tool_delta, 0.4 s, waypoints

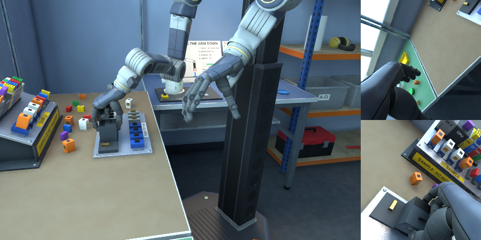R -228 384 799, 1 100 -2, -98 0 -20, 32, tips 14 14 124, 15 76 125, 7 45 62, -10 42 56, -22 42 51. L 80 241 577, 7 92 -38, 98 0 19, 96, tips 15 12 123, 21 -106 124, 4 -106 125, -13 -107 122, -28 -104 102. Base. Camera 1244, 1 40 91, 100 -3 0

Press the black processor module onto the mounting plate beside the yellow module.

R499500502499498500504t500497500i500503500m500500500r500499501l500500500 L499498500500501500500 B500500500
